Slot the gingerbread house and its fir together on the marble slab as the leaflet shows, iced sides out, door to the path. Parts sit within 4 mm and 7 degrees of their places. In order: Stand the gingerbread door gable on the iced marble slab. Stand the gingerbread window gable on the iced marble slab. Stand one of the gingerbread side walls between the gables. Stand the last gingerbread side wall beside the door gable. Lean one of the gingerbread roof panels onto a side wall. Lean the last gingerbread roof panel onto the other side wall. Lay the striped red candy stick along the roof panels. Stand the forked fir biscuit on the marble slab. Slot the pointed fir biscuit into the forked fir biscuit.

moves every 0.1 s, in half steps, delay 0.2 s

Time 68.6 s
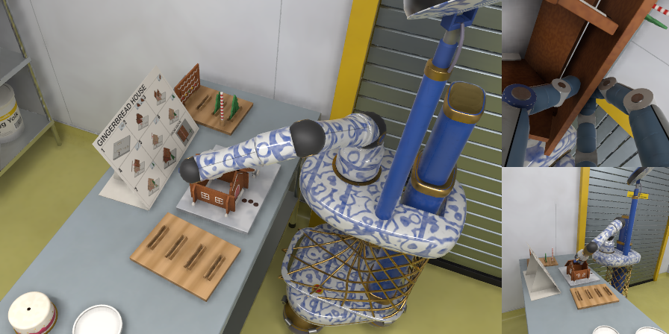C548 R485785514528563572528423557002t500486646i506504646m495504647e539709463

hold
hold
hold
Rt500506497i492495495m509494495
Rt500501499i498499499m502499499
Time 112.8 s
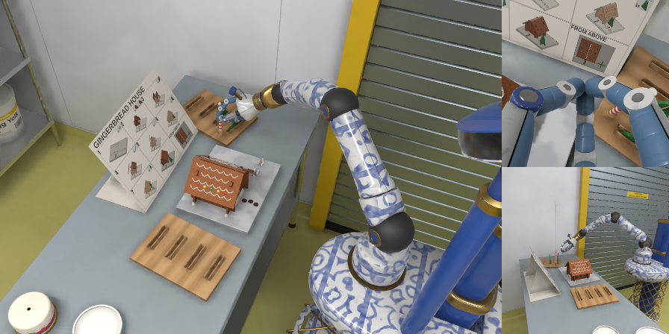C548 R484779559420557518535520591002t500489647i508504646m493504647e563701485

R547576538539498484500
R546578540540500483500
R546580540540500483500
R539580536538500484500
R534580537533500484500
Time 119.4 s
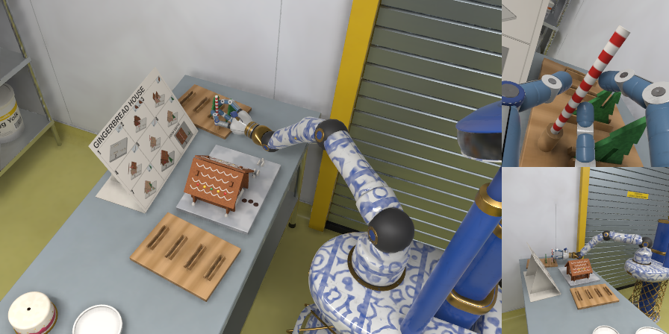C548 R479797589424499565565499576029t500477647i520511647m480511647e566743502

Rt500505500
Rt500505500i495497500m505497500
Rt500505500i495497500m505497500
Rt500505500i495497500m505497500
Rt500501500i495497500m505497500
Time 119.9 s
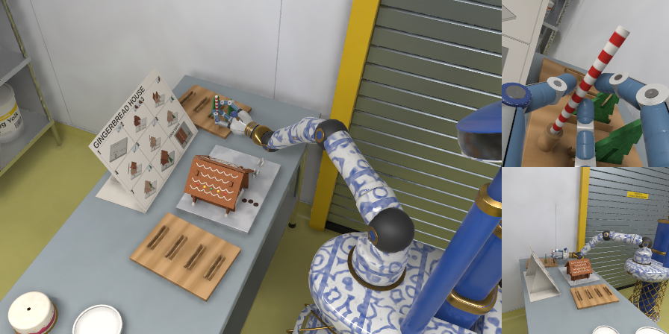C548 R479797589424499565565499576019t500482647i515509647m485509647e566743502

Rt500500499i500499499m506496499
Rm506496499
Rm506496499
Ri499500500
Rt500505498i495497498m505496496
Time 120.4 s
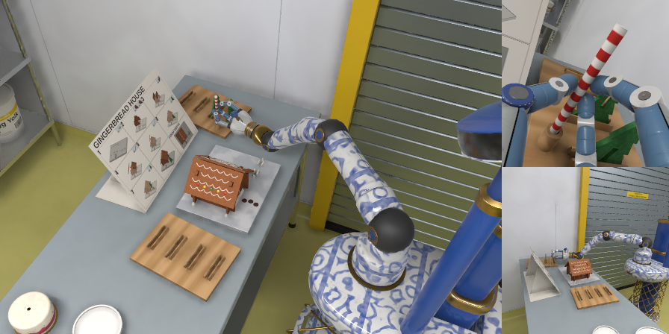C548 R479797589424499565565499576012t500483647i512507647m491506648e566743501

Rt500508497i490495496m508494494
hold
Rt500508497i494496497
Ri496497498
Ri495496497
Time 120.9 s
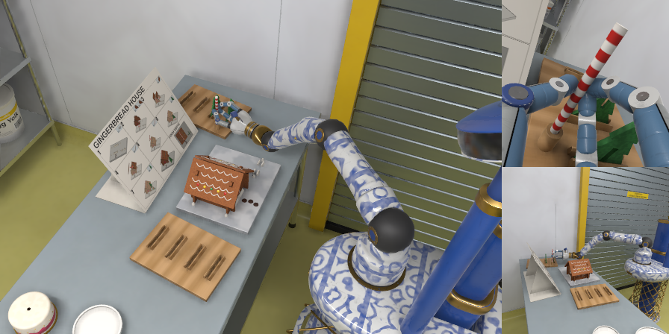C548 R479797589424499565565499576006t500484647i508505645m495505646e566743502

hold
hold
R500484500
R500470500
R500460500
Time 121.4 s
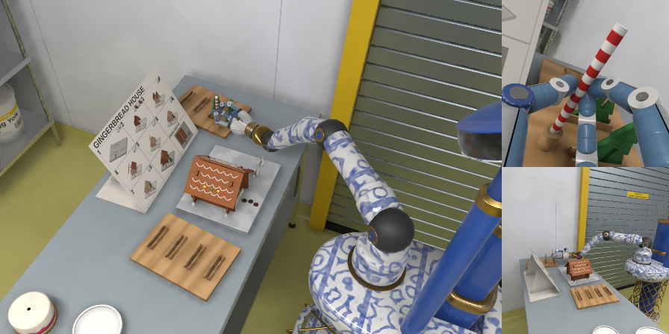C548 R479797589424499565565499576006t500484647i508505645m495505646e566743501

R500458500
R500460500m504494497
R500466500
R500478500
hold
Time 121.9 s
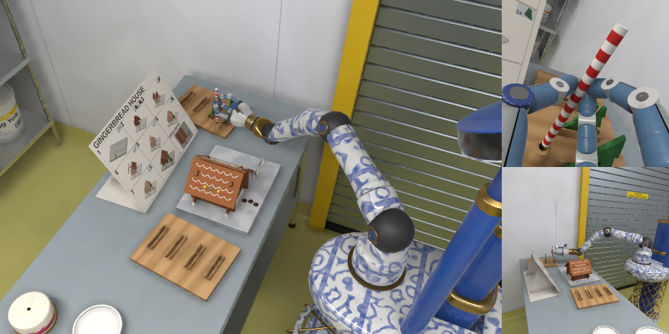C548 R480786589424499565565499576006t500484647i508505645m495505646e567735501

hold
hold
R500480491494496498500
R500462480486488496500
R500462461471474496500
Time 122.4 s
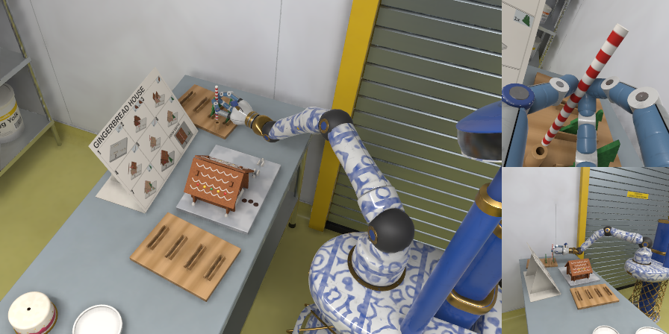C548 R480785589424500565565500576006t500484647i508505645m495505646e567733501

R500478444457462494500
R502484429450454494500
R503486423447452492500
R501488413446450488500
R501490402447450481500
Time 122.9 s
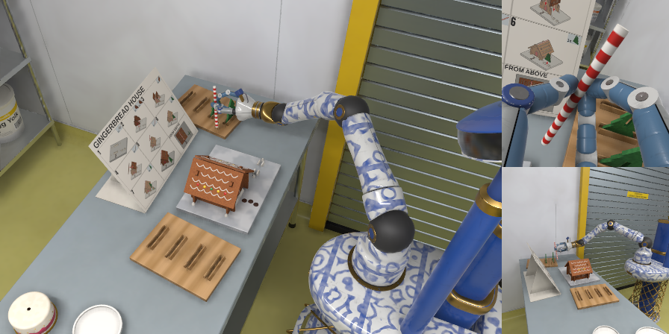C548 R479778575409519537541524588006t500484647i508505645m495505646e576719499

R500488393454456469500i494496496m504495497
R498486388464462458500
R494484388478470445500
R495486391491476435500
R495488400502482429500
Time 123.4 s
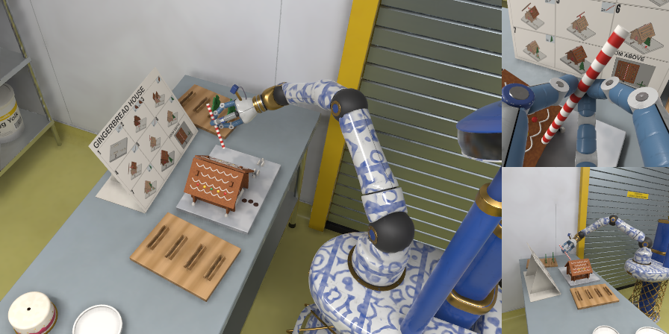C548 R479775547413549491520552583006t500484647i507505645m494505646e571708492

R495490411512488427500
R494492419518490427500
R491494424520490428500
R492500433521492431500
R492506442521494437500
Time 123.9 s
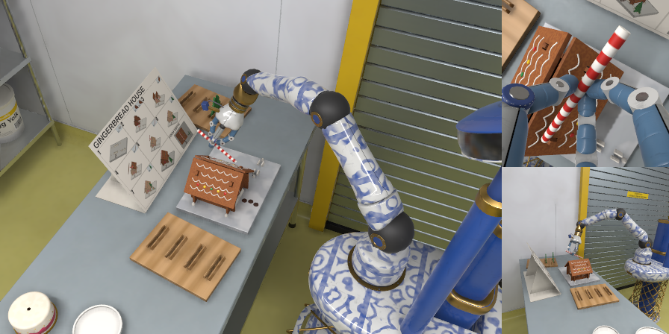C548 R479774521464593490537524590006t500484647i507505645m494505646e549692467

R495512456516496453500t500507497i496496497m507494495
R497516471509496469500
R499514487505498485500
R500506496
R501500498501500498500
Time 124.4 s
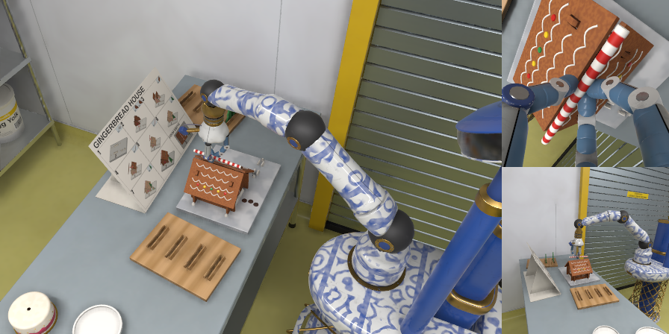C548 R479777512499600500538500593005t500484647i508505645m495505646e537696457

hold
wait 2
R499500502i495497497m505495496
R501504503499500497500
R501508503498502495500
R503510503
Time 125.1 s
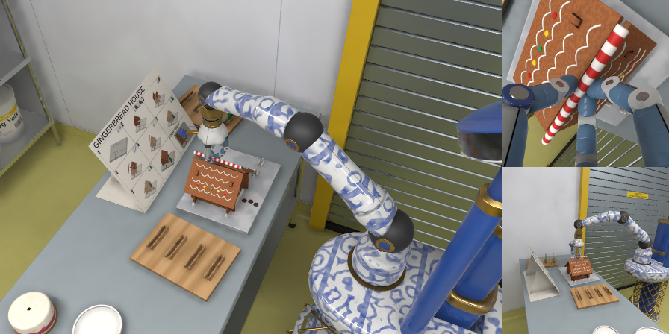C548 R479777512500600501538499593005t500484647i508505645m495505646e536697456

R502510505497502497500
R503510503497502497500
R501510503
R501510503501500498500
R502510501501500498500
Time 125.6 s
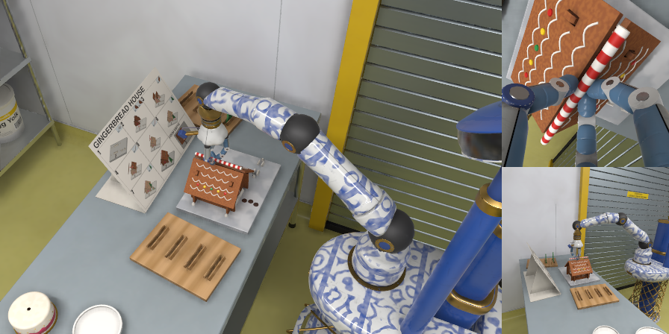C548 R480780513504600499539500592006t500484647i507505645m495505646e535700458

R500510500
R500500500
hold
hold
hold
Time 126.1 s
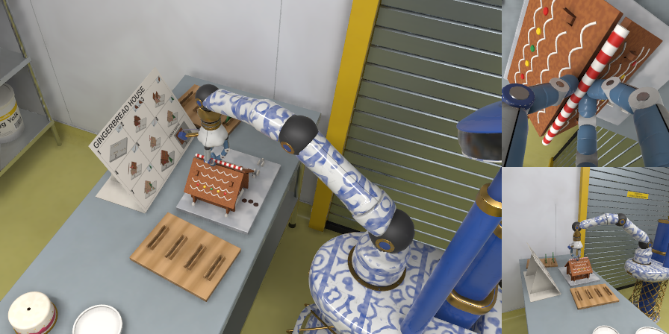C548 R480781513505600499539499592006t500484647i507506645m495506645e534701459

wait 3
R499498497
R500496496500502500500
R502500496m505494497
R501506498
R500512500
R500500500
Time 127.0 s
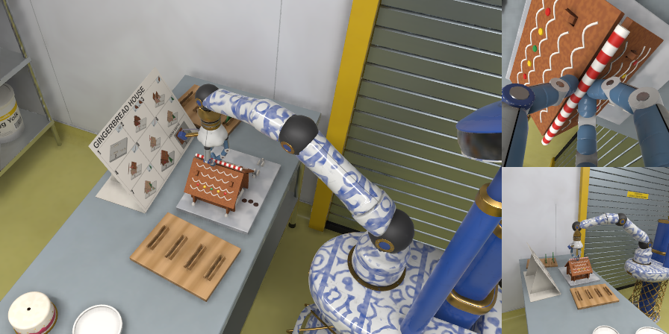C548 R480781513505600499540499592005t500484647i507506645m495505645e534701458

hold
hold
hold
hold
hold
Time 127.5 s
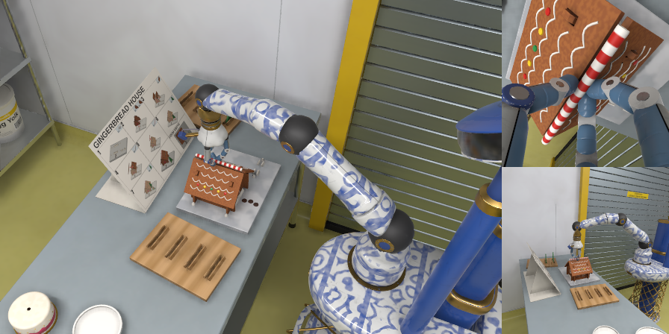C548 R480781513505600499540499592005t500484647i507505644m495505646e534701458

R500500500
R500498500500498500500t500508496m504494497
hold
R502502501
R502508501
R500510500t500507497m506495496
R500498500
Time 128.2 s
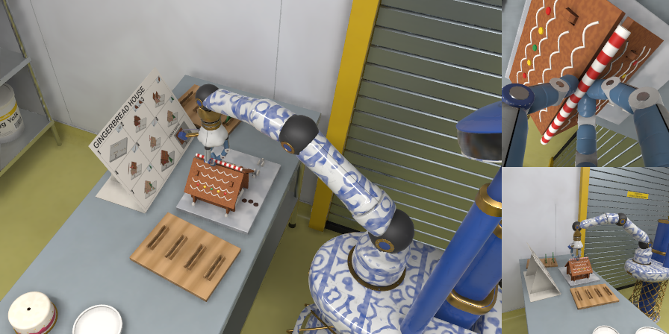C548 R480781513505600499539499592005t500484647i507505644m495505645e534701458

R500498500
hold
hold
hold
hold
hold
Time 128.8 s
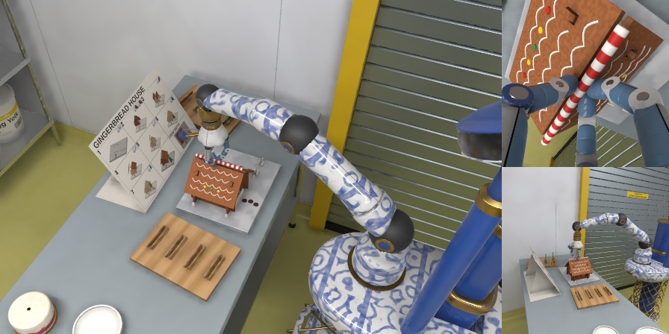C548 R480781513505600499539499592005t500484647i507505644m495505645e534701458

R499498502
hold
R500502500
R500506500
R500510500
R500512500
R500498500
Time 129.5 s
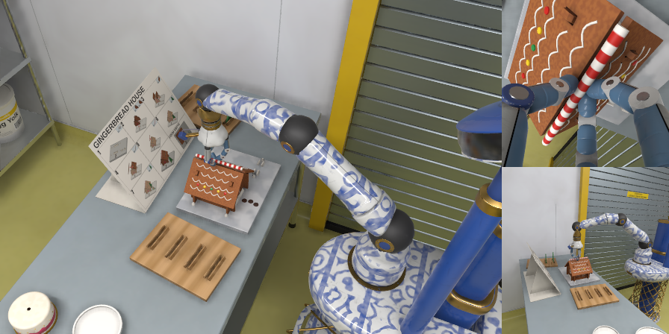C548 R480781513505600499539499592005t500484647i507505644m495505645e534701459

hold
hold
hold
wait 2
R501500498t500504498i497497499m504496498
Rt500501500i499499500m501499500
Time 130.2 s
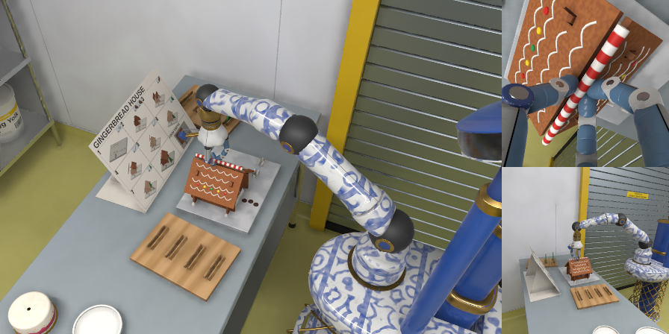C548 R480781513505600499539499592005t500484646i507506644m495505645e534701459

Rt500499500i501500500m499500500
Rt500499500i501501500m499501500
Rt500498499i502501499m498501499
Rt500498500i503501500m497501500
Rt500495500i506503500m492503500
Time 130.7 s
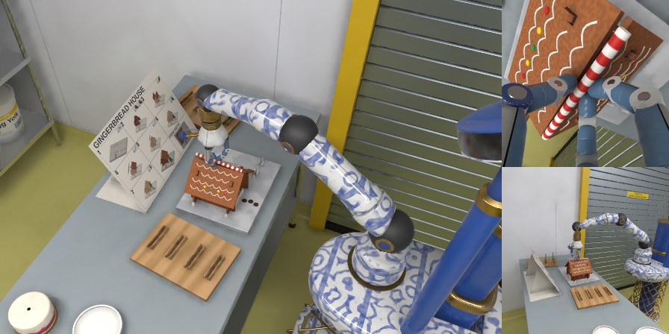C548 R480781513505600499539499592009t500482647i509507645m494507646e534701458

Ri507503501m491504501
Rt500498500i506503502m492503501
Rt500501500m495502501
Ri502501501m497500500
Rm498500500
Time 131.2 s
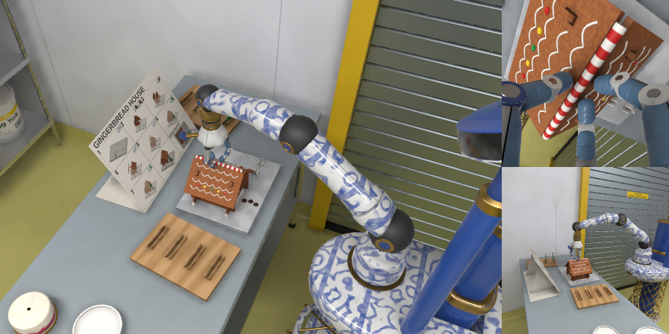C548 R480781513505600499539499592024t500478647i516510646m484510646e534701458

Ri501500500
hold
Ri501500500
R500496500
R500482500
R500468500
R500458500
R500458500
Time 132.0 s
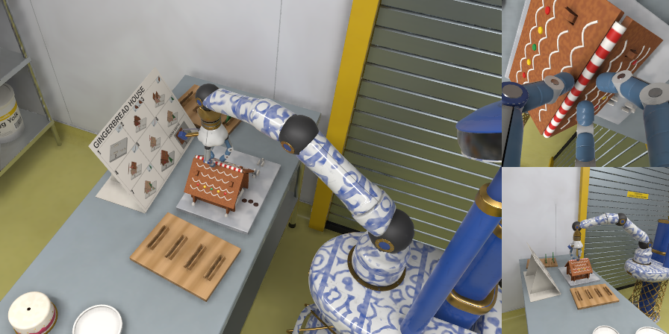C548 R480779513505600499539499592025t500479647i518510646m482510646e535700458

R499464502
R502476501
R500488500
R500496500
hold
